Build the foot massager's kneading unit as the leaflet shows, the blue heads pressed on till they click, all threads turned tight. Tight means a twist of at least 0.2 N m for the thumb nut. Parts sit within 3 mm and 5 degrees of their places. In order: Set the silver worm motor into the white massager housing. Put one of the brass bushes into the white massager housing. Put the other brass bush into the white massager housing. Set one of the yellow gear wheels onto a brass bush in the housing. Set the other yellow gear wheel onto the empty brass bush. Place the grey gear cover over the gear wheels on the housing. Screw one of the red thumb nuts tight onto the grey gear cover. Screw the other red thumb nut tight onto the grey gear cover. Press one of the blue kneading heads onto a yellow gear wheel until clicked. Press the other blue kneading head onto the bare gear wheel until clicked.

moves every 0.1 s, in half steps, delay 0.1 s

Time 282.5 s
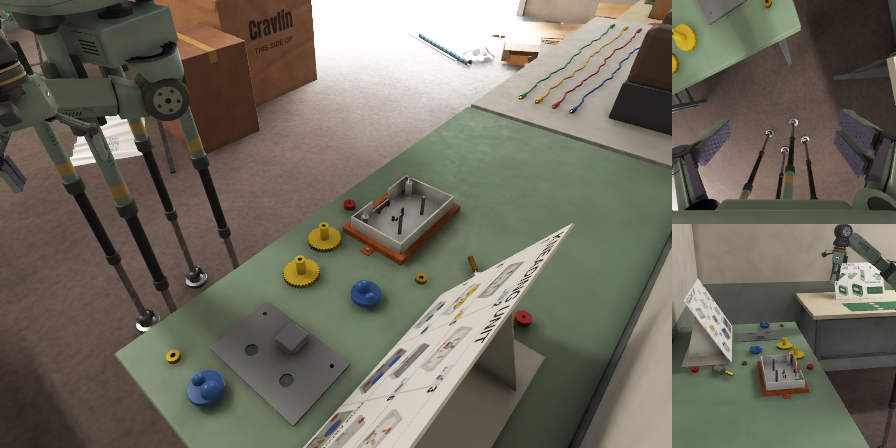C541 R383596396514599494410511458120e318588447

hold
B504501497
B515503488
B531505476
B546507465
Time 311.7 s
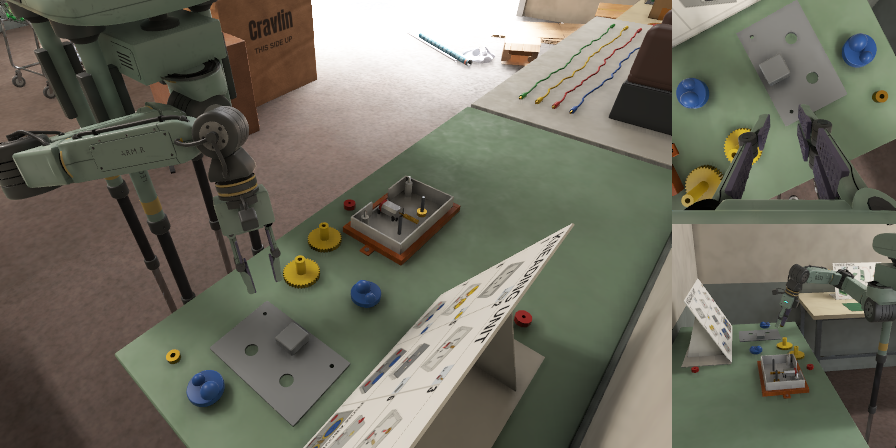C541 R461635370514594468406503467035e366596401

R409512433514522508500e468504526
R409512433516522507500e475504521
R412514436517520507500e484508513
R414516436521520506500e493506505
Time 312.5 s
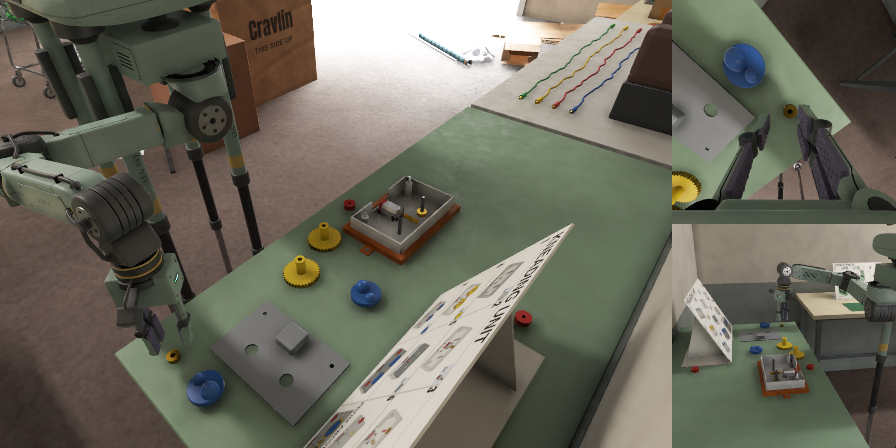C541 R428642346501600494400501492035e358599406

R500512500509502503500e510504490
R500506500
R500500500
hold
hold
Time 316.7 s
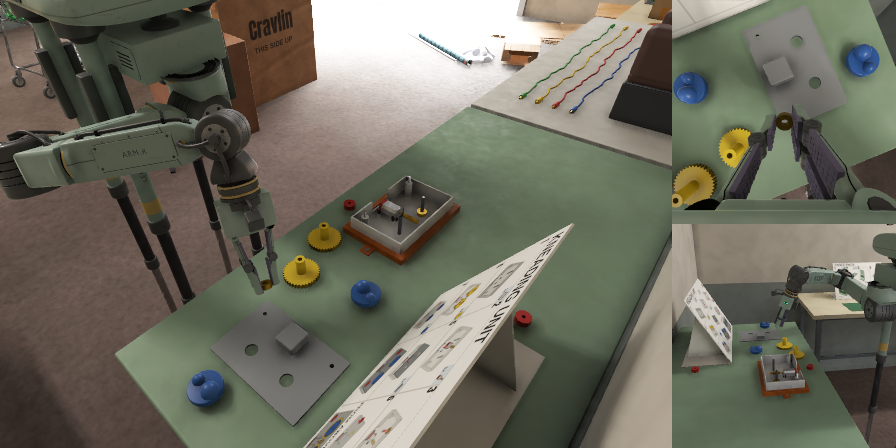C541 R466635373517593467411500455019e367595400

R593490565500472500500e574486461
R590490563500472500500e579482466
R589490566504474501500e586480469
R589492566507474503500e594484471
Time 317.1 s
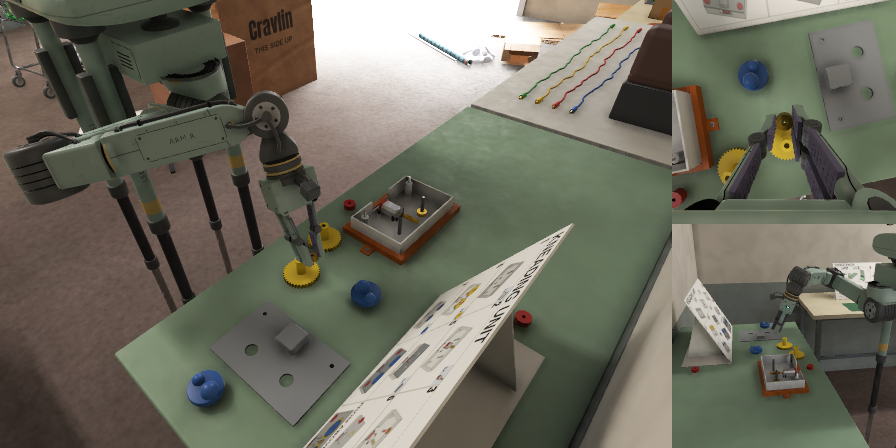C541 R483633384522592469419499441019e383591392

R591494565507472507500e603484474
R591496565510472508500e608486479
R591496567512474512500e617486486
R589498566513474514500e621490493
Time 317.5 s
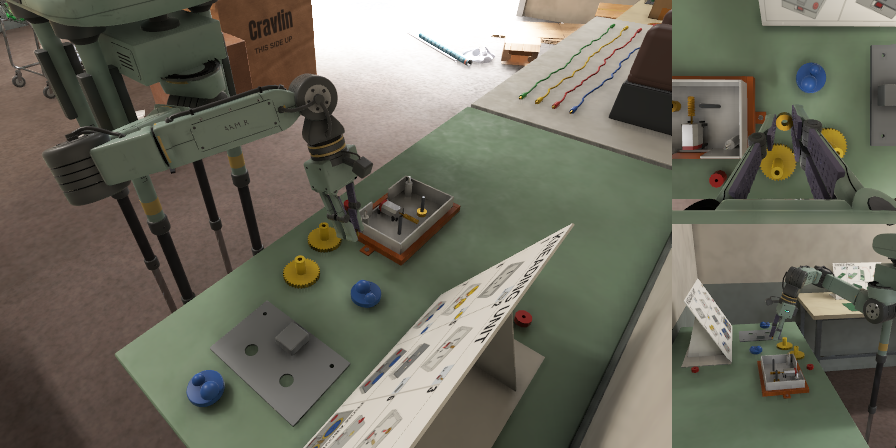C541 R504631400524595479434500425019e404588386

R586500562513474518500e624492503
R581504559514476520500e621498509
R563512548512482520500e604502514
R540520532512488520500e577508513
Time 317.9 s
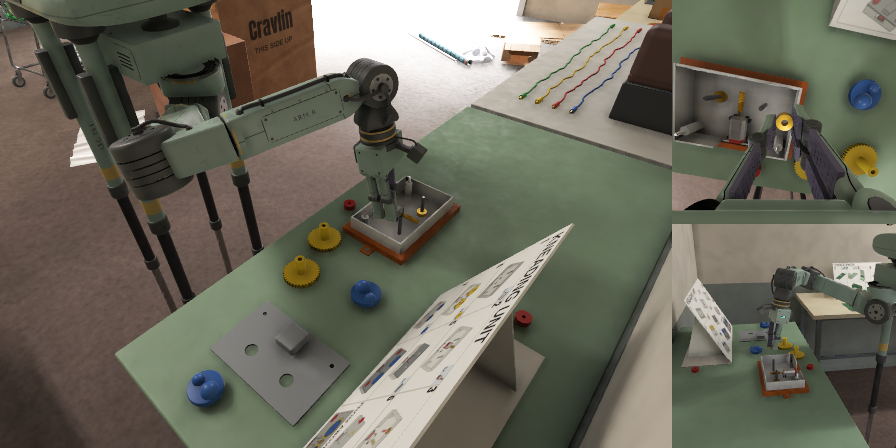C541 R522632413513599492449500414019e430586386

R519520515509492517500e546510508
R507518505508496513500e527508505
R500510502e511504502
R498504500
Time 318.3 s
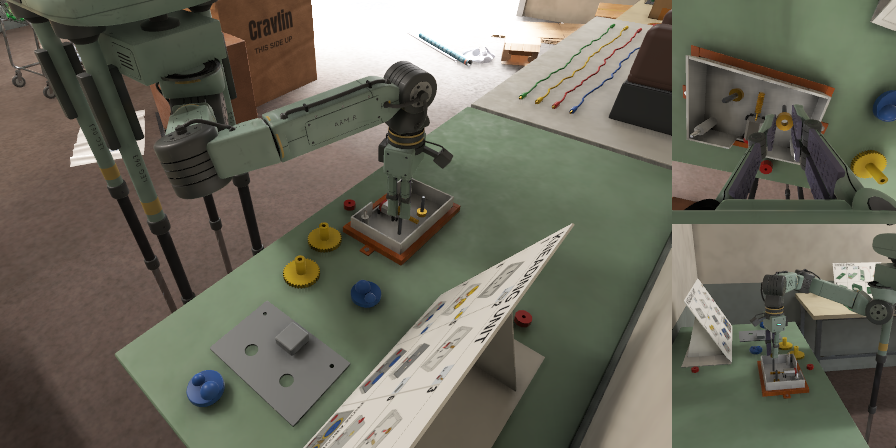C541 R528635417501600499455500411019e442587388

hold
hold
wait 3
R502502500
R502504500
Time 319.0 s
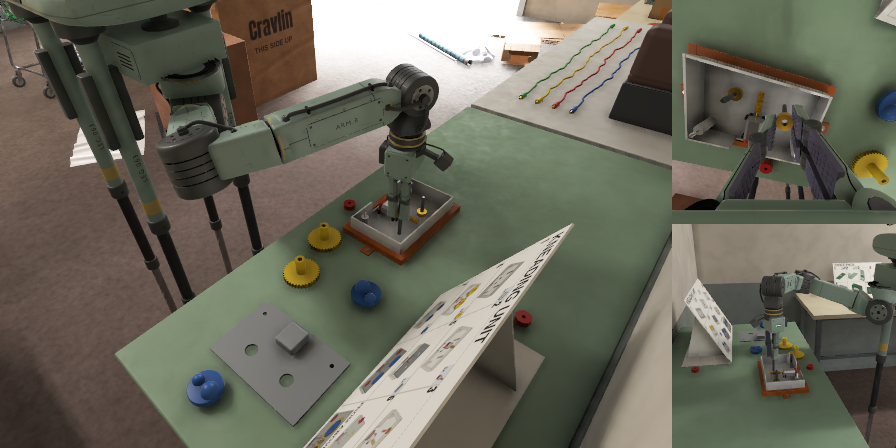C541 R528636417501600500455500411019e442588388

R502508502
R500510500
R500512500
R500512500
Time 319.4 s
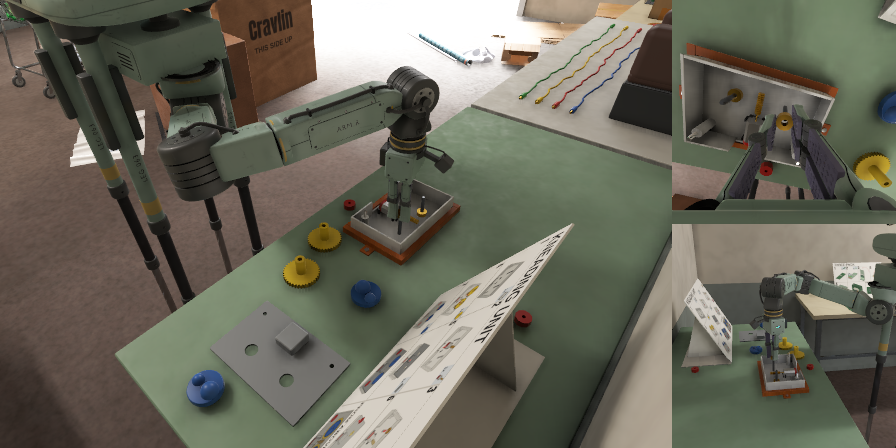C541 R528637417500600500455500411019e443589388

R500512500
R500512500
R500512500
R500512500
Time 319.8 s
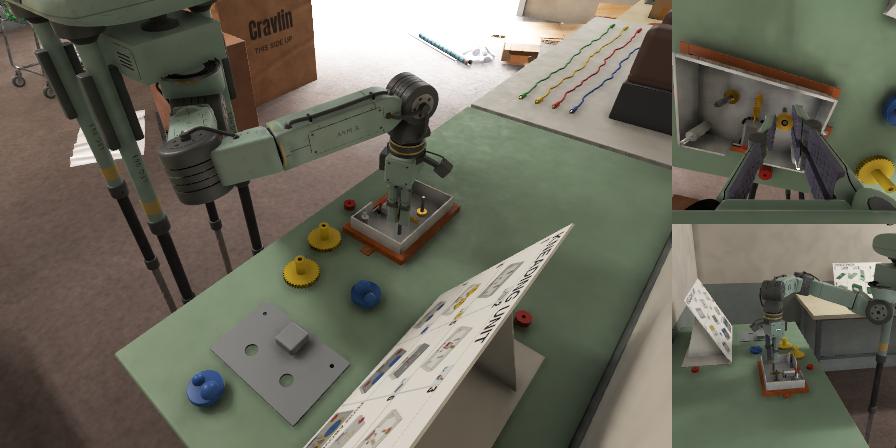C541 R528640417500600500455500411019e443590388

R500512500
R500512500
R500512500
R500512500
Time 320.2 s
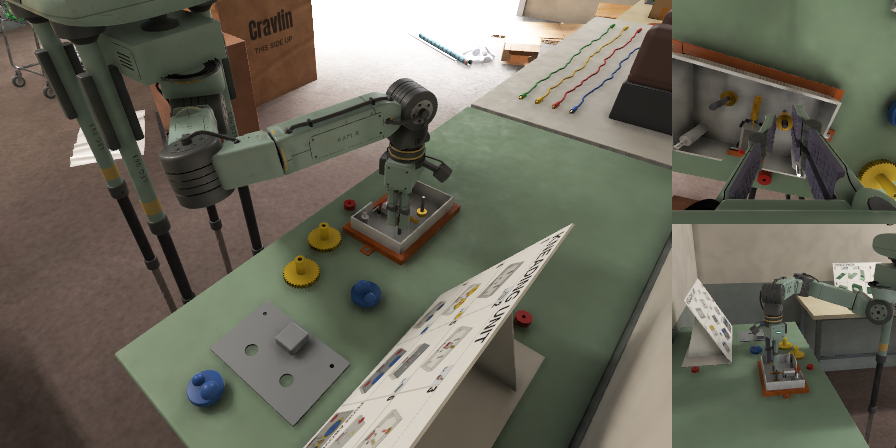C541 R528642417501600500455500411019e443592388

R500512500
R500512500
R500512500
R500512500
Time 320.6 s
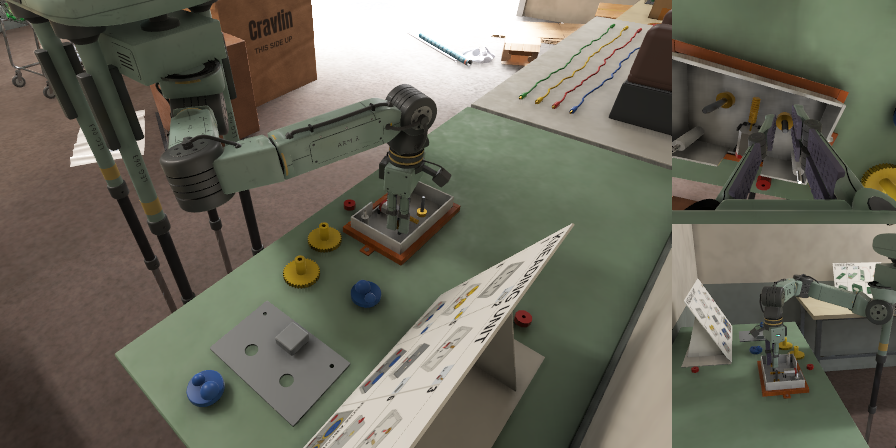C541 R528645417501600500455500411019e443593387

R500512500e504500501
R500512500e504500501
R500510500e500500500
R500512500500500500500
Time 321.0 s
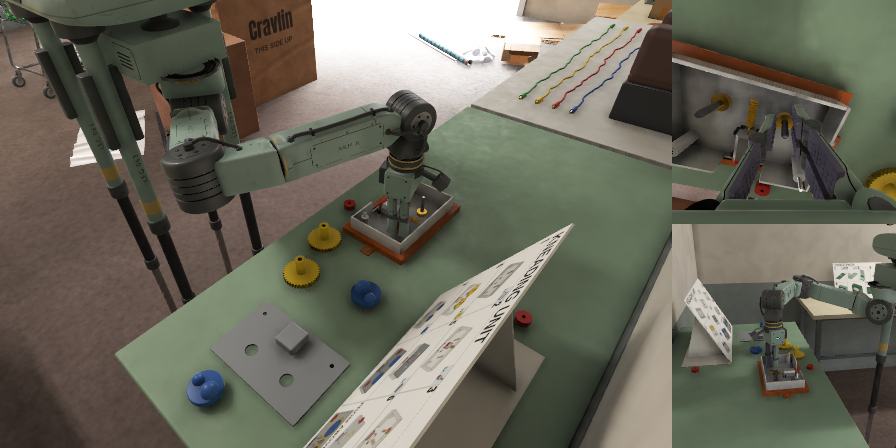C541 R528648417500600500455500411019e443594387

R500512500
R500512502
R500512500
R500512500
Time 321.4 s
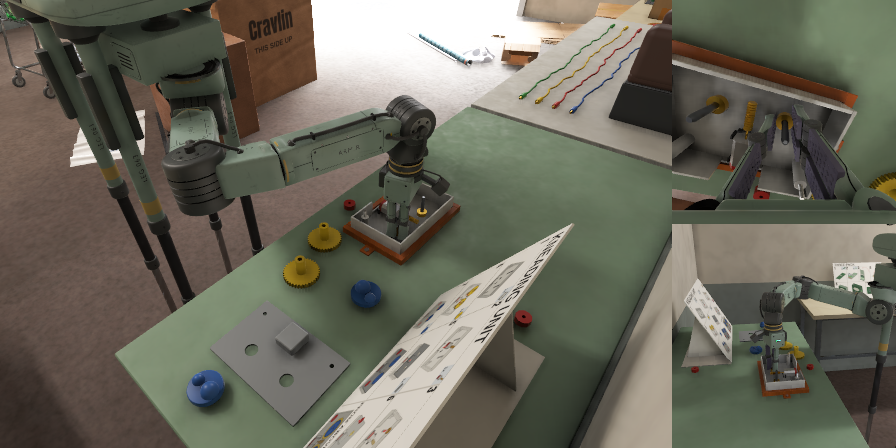C541 R528650417500600500455500411019e443595387

hold
R500500500
hold
hold
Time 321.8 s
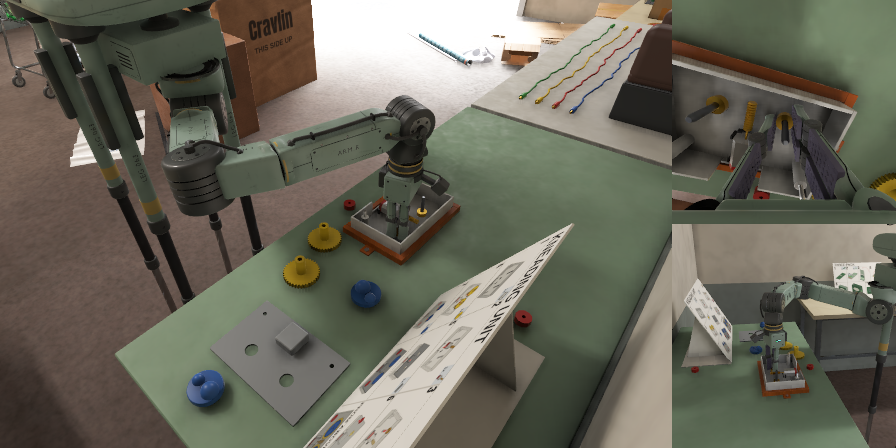C541 R528650417500600500455500411019e443595387

hold
hold
hold
R500498500500500500517
hold
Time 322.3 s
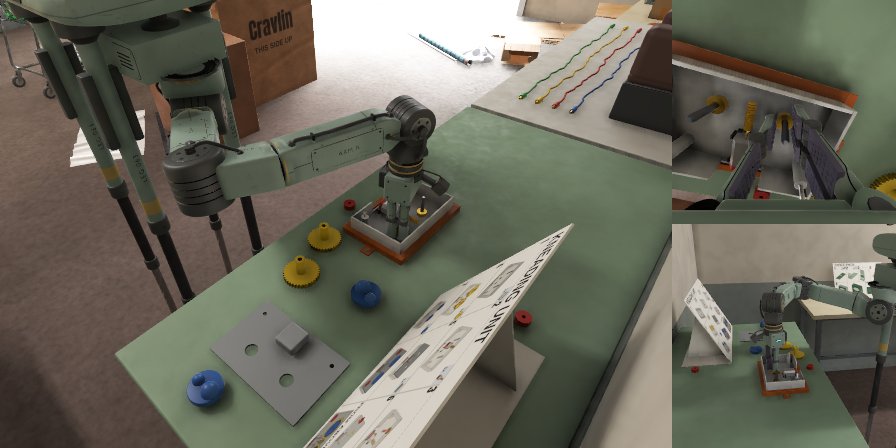C541 R528650417500600500455500411019e443595387

hold
hold
hold
hold
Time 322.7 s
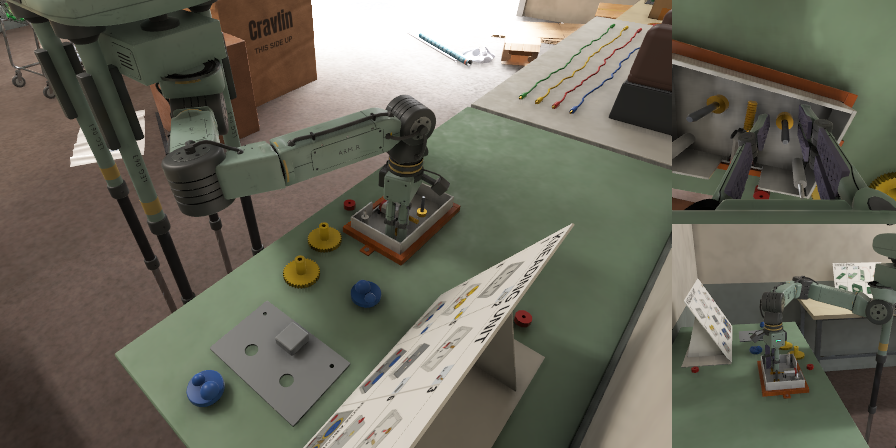C541 R528650417500600500455500411036e443595387

R500494500
R500480500
R500462500
R500444500
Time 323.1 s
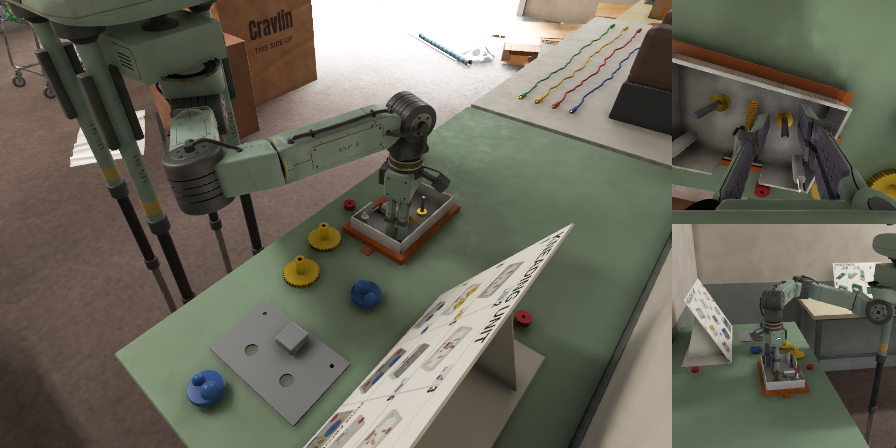C541 R528648417500600500455500411036e443594387

R494434501497506496500e491462506
R476432500492518487500e459458499
R456442502486530478500e428458494
R437464499481542473500e408462494
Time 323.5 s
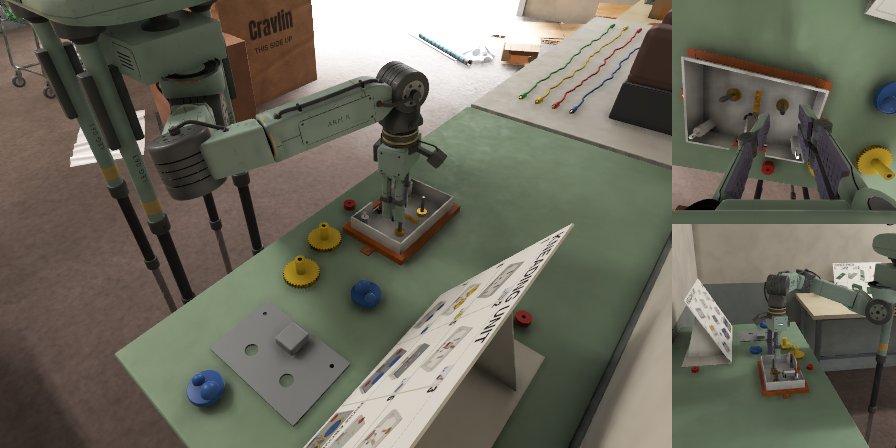C541 R526635417504600497450500413036e440587388

R425484501479550475500e409462500
R417494500482556481500e418464506
R409496502486560488500e429460512
R405500500489562494500e440460517
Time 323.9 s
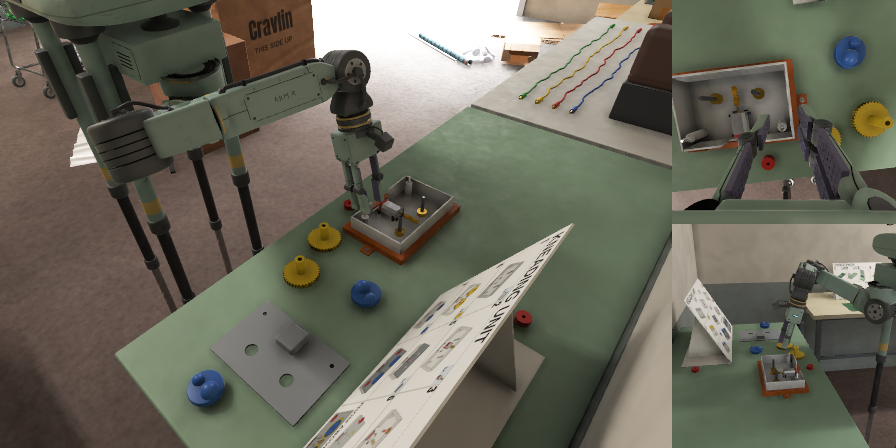C541 R511630418518596479424500435036e421579387

R409506502489560496500
R421516502489554498500e468490505
R439524500492542499500e489516494
R465528500496524501500e500522490
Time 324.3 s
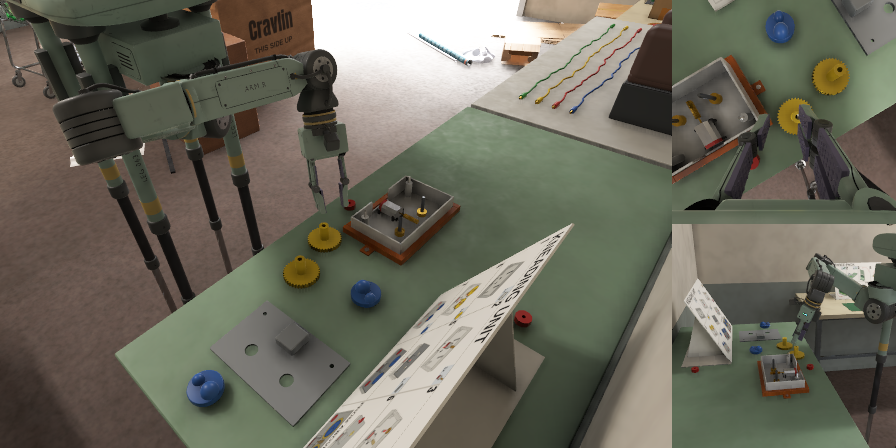C541 R491632418510593464403501475036e410573390

R486524500496510501500
R496514501
hold
hold
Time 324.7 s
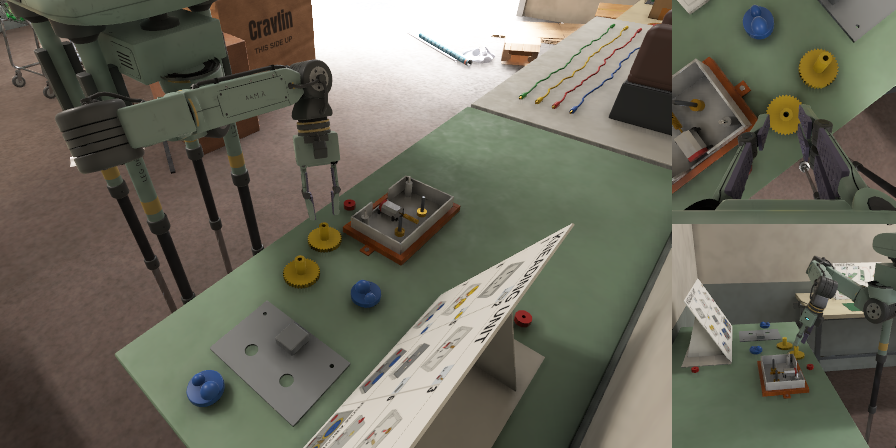C541 R488636418507592461402500483036e410576389

hold
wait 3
R499514496
R499528492
R500540488
